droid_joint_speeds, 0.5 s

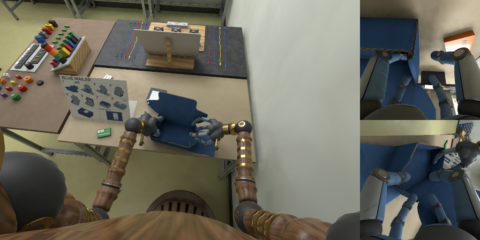R joints -19 2 21 83 58 -86 -48, 558 -11 96, 5 85 -53, 73 33 60, 71, tips 0 -45 178, 45 0 179, 0 45 179, -31 7 172. L joints -34 -15 33 105 15 -60 -51, 586 259 62, 52 -12 -84, -50 76 -42, 75, tips 0 49 179, 46 3 179, 2 -45 178, -49 0 179. Torso joints 572. Base. Camera 98 12 1019, 49 8 -87, 16 -99 0

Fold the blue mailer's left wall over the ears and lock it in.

[0.00, 0.00, 0.00, 0.00, 0.00, 0.00, 0.00, 0.63, 0.000, 0.000, 0.000, 0.000, 0.000, 0.000, 0.000, 0.000, 0.000, 0.000, 0.000, 0.000, -0.03, 0.26, 0.04, -0.09, -0.19, -0.59, 0.02, 0.69, 0.000, -0.020, 0.000, 0.001, -0.007, 0.000, -0.002, 0.020, 0.001, 0.021, 0.000, 0.000, 0.000, 0.000, 0.000, 0.000]
